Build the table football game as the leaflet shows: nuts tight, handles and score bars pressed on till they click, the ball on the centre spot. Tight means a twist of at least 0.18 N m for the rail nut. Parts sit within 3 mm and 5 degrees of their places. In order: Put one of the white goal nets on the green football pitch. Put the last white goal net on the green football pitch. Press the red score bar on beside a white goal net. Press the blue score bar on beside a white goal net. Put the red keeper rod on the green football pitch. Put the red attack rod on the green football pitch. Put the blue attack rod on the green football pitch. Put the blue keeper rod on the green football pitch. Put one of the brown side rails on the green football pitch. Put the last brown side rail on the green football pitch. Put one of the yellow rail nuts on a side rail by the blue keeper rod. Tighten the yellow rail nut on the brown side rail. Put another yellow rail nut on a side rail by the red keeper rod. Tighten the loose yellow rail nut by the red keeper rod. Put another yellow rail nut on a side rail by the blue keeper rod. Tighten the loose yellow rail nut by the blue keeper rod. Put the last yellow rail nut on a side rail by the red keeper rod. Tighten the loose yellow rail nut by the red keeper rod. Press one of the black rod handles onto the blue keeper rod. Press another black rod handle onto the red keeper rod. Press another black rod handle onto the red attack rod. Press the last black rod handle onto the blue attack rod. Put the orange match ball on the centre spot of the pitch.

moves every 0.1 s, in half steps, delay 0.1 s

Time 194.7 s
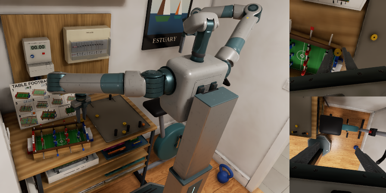C533 R599636632500600500582500557128e675551597 L427750543500600500554500584035e420636471

L502500498500356500500
L502498498500356500500e502512500
L502498500500356500500
L502498498498356500500
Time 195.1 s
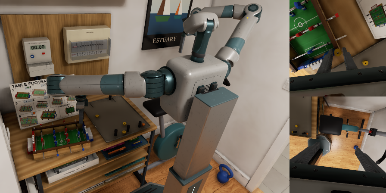C533 R599636632500600500582500557128e675552597 L427750542500600500475500597035e420638469

L502498498498358500500e502512500
L502498498500358500500
L502498498500356500500
L502498498500356500500e502510502
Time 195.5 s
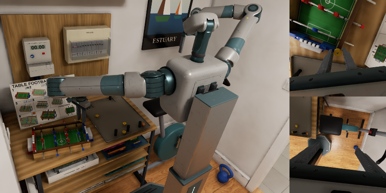C533 R599636632500600500582500557128e675552596 L427750542500600500413500549035e421640468

L502498498500356500500
L502498500500356500500
L502500498500356500500
L502498500500356500500e504516497
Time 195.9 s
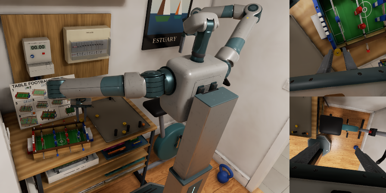C533 R599636632500600500582500557128e675551597 L427750542500600500405500470035e421642467

L500498498500356500500
L502498498500358500500e502510502
L502498498500358500500
L502498500500356500500
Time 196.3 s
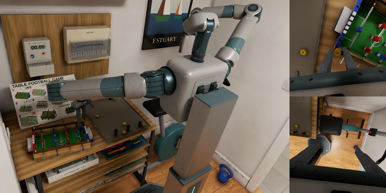C533 R599636632500600500582500557128e675551597 L427750542500600500456500410035e422644466

L502498498500356500500
L500498498500360500500e504514499
L500500498500394500500
L502500500500436500500
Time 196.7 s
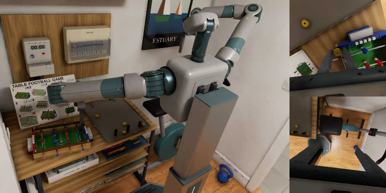C533 R599636632500600500582500557128e675551597 L427750542500600500534500406035e422647465

L502500500
hold
hold
L502498498500500500466
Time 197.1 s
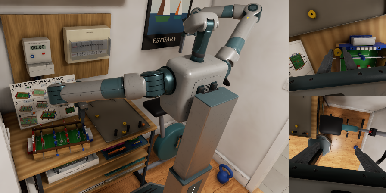C533 R599636632500600500582500557128e675551597 L427750542500600500551499414035e422647465

hold
hold
hold
L502498498500504500500
